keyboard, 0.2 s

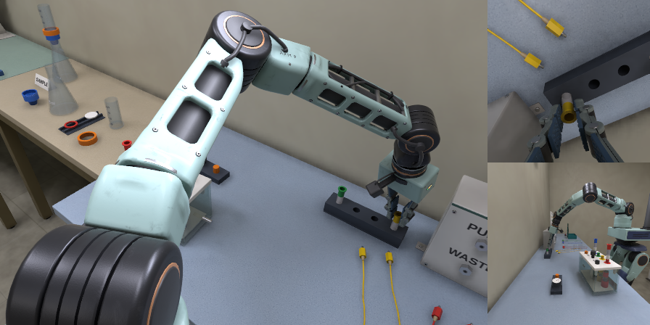R 373 603 583, 23 96 19, -65 0 76, 19. Base. Camera 1443, 1 62 79, 100 -2 0

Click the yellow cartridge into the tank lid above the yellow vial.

> r15 x19
